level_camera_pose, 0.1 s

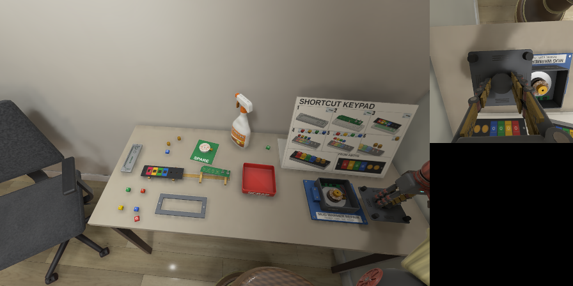R 681 741 310, 0 100 1, -100 0 9, 46. Base. Camera 878, 0 77 64, 100 0 0
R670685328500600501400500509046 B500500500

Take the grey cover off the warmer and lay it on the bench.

R683689320501600501400501509036
